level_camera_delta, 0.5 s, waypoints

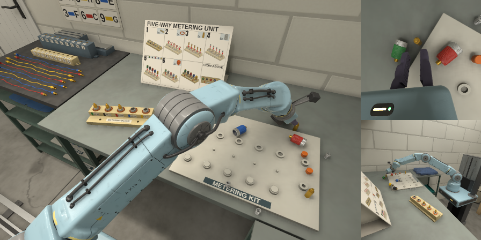R 372 529 505, 65 74 18, 27 0 -96, 20. Base. Camera 599, -4 70 71, 100 5 0

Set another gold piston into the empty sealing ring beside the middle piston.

R531534509501501500500 B500500500
